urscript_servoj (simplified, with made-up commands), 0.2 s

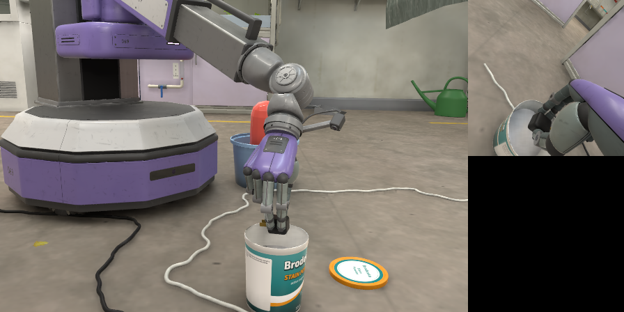R joints 1 67 199 -40 -56 84, 739 -100 154, 0 0 -100, 43 -90 0, 23, tips 15 27 122, 24 65 123, 7 66 123, -8 29 64, -17 31 56. Torso joints 116. Camera 1134 -574 402, -71 67 -23, 68 73 2
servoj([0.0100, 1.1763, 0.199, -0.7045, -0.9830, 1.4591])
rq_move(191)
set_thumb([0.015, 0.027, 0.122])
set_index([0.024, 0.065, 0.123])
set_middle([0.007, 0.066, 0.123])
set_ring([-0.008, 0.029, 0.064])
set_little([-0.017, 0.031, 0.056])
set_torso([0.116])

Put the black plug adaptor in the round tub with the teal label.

servoj([0.0110, 1.1424, 0.209, -0.7202, -0.9563, 1.4852])
rq_move(231)
set_thumb([0.017, 0.043, 0.117])
set_index([0.023, 0.057, 0.121])
set_middle([0.006, 0.059, 0.120])
set_ring([-0.008, 0.029, 0.062])
set_little([-0.016, 0.031, 0.057])
